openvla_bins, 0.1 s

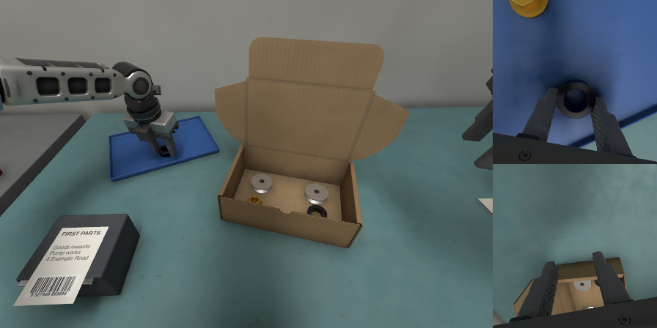R 315 -24 304, 5 62 78, -24 77 -59, 41. L -223 -38 624, 4 62 78, 97 16 -18, 39. Base. Head 12 42. Camera 409, 0 -74 -67

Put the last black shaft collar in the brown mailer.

128 128 128 128 128 128 94 128 112 114 128 128 128 3 128 128 128 128 128
